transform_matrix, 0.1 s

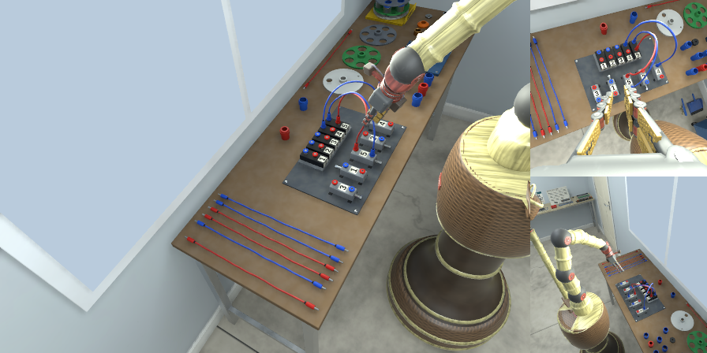R 454 45 1176, 26 -30 -92, -54 -83 11, 23. Base. Camera 404 933 2012, 27 -57 -78, -95 -30 -11
matrix: 0.800 -0.538 0.264 0.454 -0.464 -0.835 -0.296 0.045 0.380 0.115 -0.918 1.176; gripper: 0.023
base: 0.000 0.000 0.000

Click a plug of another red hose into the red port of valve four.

matrix: 0.867 -0.482 0.126 0.464 -0.450 -0.867 -0.216 0.111 0.213 0.130 -0.968 1.177
